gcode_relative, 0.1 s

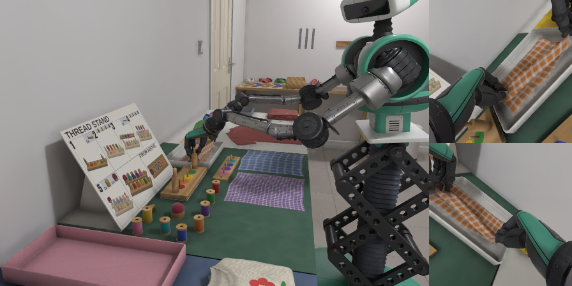R 665 -137 54, 10 16 -98, 98 18 12, 0, tips 13 43 125, 21 50 125, 4 47 126, -13 47 122, -28 49 109. L 688 73 48, 14 -4 -99, -94 31 -15, 0, tips 17 -45 124, 22 -54 126, 3 -47 126, -13 -47 122, -27 -49 109. Base. Camera 331 1307 496, 21 -93 -30, -97 -22 1

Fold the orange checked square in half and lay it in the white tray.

T1 G91 G1 X-1.4 Y-0.4 Z-2.3 A0.1 B0.4 C-0.1 S0.1
T2 G91 G1 X-1.2 Y-0.1 Z-1.4 A0.1 B0.1 C0.0 S0.0
